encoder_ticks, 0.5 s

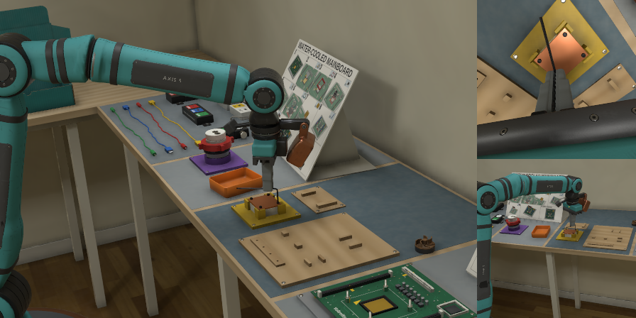R joints -35 9 96 3 77 7, 603 400 69, -6 3 -100, -45 89 5, 2. Camera 1596 -920 763, -59 73 -35, 79 60 -8
1646,2149,3141,2085,2923,2133,2

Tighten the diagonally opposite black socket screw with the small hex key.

1635,2122,3158,2078,2943,1981,0
